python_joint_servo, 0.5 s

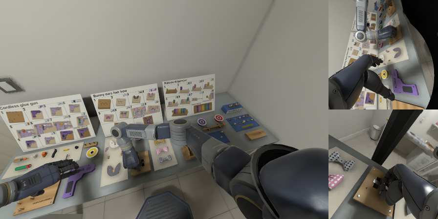R joints -17 59 -79 44 90 -101 -117, 342 62 23, -1 -16 -99, -100 -1 2, 0, tips 18 38 106, 19 51 108, 6 45 63, -10 43 55, -22 42 51. L joints 101 23 -50 121 67 -116 -82, 310 354 179, 27 17 -95, -43 90 4, 96, tips 15 12 123, 21 -106 124, 4 -106 125, -13 -107 122, -28 -104 102. Torso joints 627. Base. Camera 110 -19 688, 66 -18 -73, -26 -96 0
right.servo_j([-0.293, 1.036, -1.380, 0.763, 1.565, -1.771, -2.047])
right.gripper.move(0.000)
right.move_thumb(0.018, 0.038, 0.106)
right.move_index(0.019, 0.051, 0.108)
right.move_middle(0.006, 0.045, 0.063)
right.move_ring(-0.010, 0.043, 0.055)
right.move_little(-0.022, 0.042, 0.051)
left.servo_j([1.757, 0.401, -0.867, 2.106, 1.161, -2.016, -1.430])
left.gripper.move(0.096)
left.move_thumb(0.015, 0.012, 0.123)
left.move_index(0.021, -0.106, 0.124)
left.move_middle(0.004, -0.106, 0.125)
left.move_ring(-0.013, -0.107, 0.122)
left.move_little(-0.028, -0.104, 0.102)
torso.move(0.627)
base.move(0.000, 0.000, 0.000)

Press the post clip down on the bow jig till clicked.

right.servo_j([-0.306, 1.037, -1.377, 0.746, 1.566, -1.768, -2.053])
right.move_thumb(0.019, 0.046, 0.102)
right.move_index(0.021, 0.042, 0.102)
left.servo_j([1.757, 0.401, -0.867, 2.105, 1.161, -2.016, -1.431])
